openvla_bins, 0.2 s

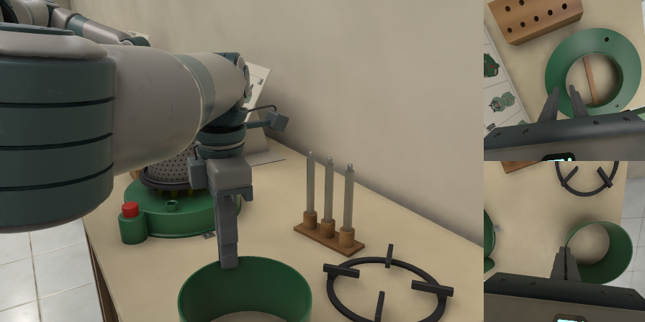R -20 141 651, 4 93 37, 27 35 -90, 3. L -296 -81 1377, 5 93 37, -96 14 -24, 26. Base. Camera 1274, -5 -93 -37

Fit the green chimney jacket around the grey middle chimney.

127 102 118 128 128 128 0 128 128 128 128 128 128 53 128 128 128
